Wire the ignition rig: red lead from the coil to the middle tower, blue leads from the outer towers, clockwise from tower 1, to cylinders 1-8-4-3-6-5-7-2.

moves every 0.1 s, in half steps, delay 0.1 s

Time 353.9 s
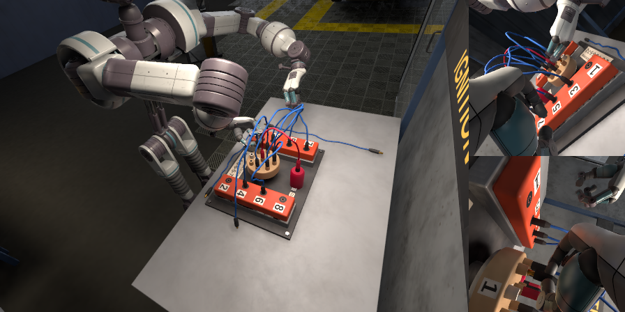C544 R504662428550531419586496551000t526543633i527572636m509557578e482570379 L548661480515591462549526583006t524461633i526423635m509446593e498599616

R501502502t503516492i503485492m500499500
hold
hold
Rt502518490i501483490e497508495
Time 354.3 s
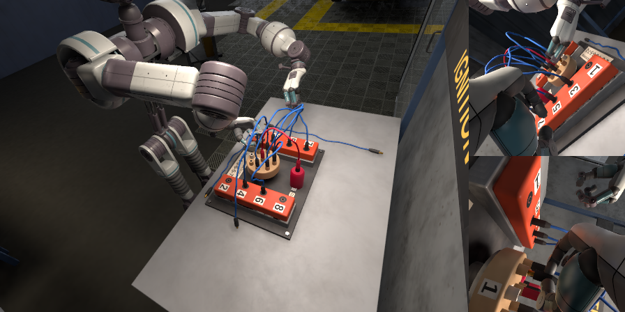C544 R504662429550531419586496551000t526544633i529572636m509556578e482571378 L548661481515591462549527583006t524461633i526423635m509446593e498600616

Rt503521488i502480487e486526475
R497502499t503524486i501477485e476546456
Rt505527484i501474481e469556449
Rt506529481i505473480e466556451
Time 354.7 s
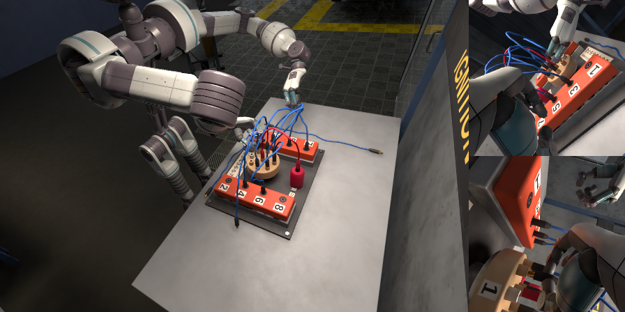C544 R504663429550531419586496551000t524544633i528572636m509556578e480576373 L548661481515591462549527583006t524461633i526423635m509446593e498600616

Re463556455
R501500502i506473481e463558457
Rt506528483i506474483e462558460
Rt506529481i506473481e462558463
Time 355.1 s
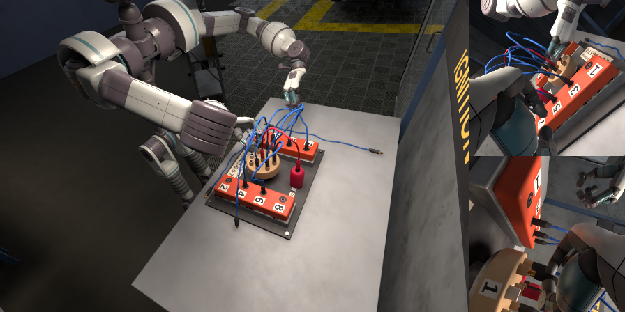C544 R503663429549531419586497551000t524544633i527572636m509556578e472588363 L548661481515591462549526583006t524461633i526423635m509446593e498600616

Re458558465
R500500500t506527483i506474483e458558468
Rt507528482i506474482e457558471
Rt506524485i505477485m500501499e457560473
